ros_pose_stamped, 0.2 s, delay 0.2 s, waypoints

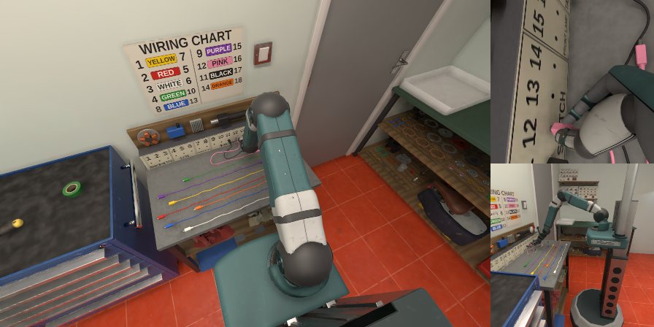R 725 -48 50, 81 44 -38, 5 -71 -71, 0, tips 15 37 123, 16 58 125, 7 45 63. Base. Camera 9 149 828, 57 -19 -80, -32 -95 0
pose: {position: {x: 0.7251, y: -0.0483, z: 0.0504}, orientation: {x: -0.818, y: 0.153, z: -0.430, w: 0.351}}
gripper: {position: 0.0000}
thumb: {thumb_x: 0.0150, thumb_y: 0.0373, thumb_z: 0.1232}
index: {index_x: 0.0159, index_y: 0.0575, index_z: 0.1253}
middle: {middle_x: 0.0068, middle_y: 0.0451, middle_z: 0.0632}
base: {forward: 0.0000, left: 0.0000, turn_left: 0.000}

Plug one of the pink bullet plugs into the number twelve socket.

pose: {position: {x: 0.7365, y: -0.0458, z: 0.0564}, orientation: {x: -0.817, y: 0.151, z: -0.432, w: 0.350}}
gripper: {position: 0.0001}
thumb: {thumb_x: 0.0202, thumb_y: 0.0644, thumb_z: 0.1104}
index: {index_x: 0.0219, index_y: 0.0273, index_z: 0.1092}
middle: {middle_x: 0.0067, middle_y: 0.0454, middle_z: 0.0632}
base: {forward: 0.0001, left: 0.0000, turn_left: 0.000}
